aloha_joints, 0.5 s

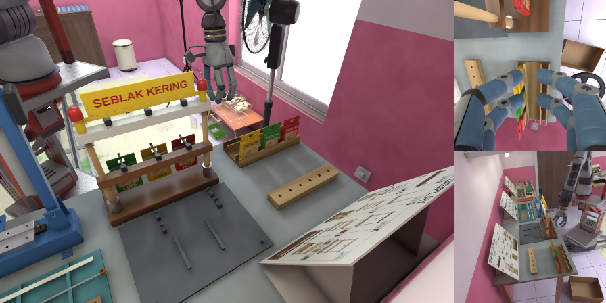R joints -18 40 94 -11 41 -120, 815 164 234, 14 -9 -99, -82 55 -16, 16, tips 18 -16 146, 18 16 146, -18 16 147, -18 -16 146. Torso joints 534. Base. Camera 1113 -426 572, -32 70 -64, 90 43 1
[-0.314, 0.700, 1.633, -0.197, 0.715, -2.098, 0.13, 0.018, -0.016, 0.146, 0.018, 0.016, 0.146, -0.018, 0.016, 0.147, -0.018, -0.016, 0.146, 0.534, 0.000, 0.000, 0.000]

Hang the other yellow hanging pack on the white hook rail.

[-0.336, 0.637, 1.767, -0.218, 0.651, -2.052, 0.13, 0.018, -0.016, 0.146, 0.018, 0.016, 0.146, -0.018, 0.017, 0.147, -0.018, -0.016, 0.146, 0.482, 0.000, 0.000, 0.000]
